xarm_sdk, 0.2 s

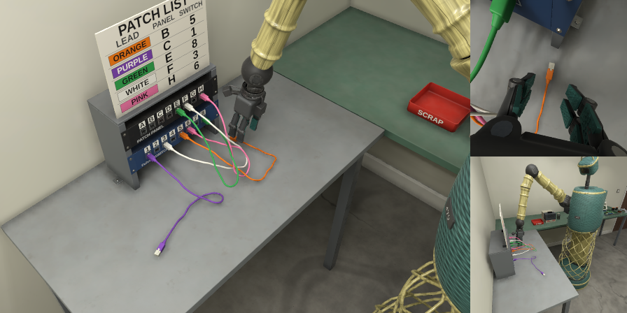R 680 -432 60, 17 -4 -98, -43 -90 -4, 59. Base. Camera 496 615 1029, 14 -68 -72, -98 -18 -2
arm.set_servo_cartesian([679.9, -432.3, 59.5, -177.7, -10.1, -25.8])
arm.set_gripper_position(449)
base.move(0.0, 0.0, 0.0)

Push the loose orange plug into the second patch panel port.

arm.set_servo_cartesian([688.8, -432.9, 47.2, -179.4, -10.7, -25.7])
base.move(-0.1, 0.0, 0.0)
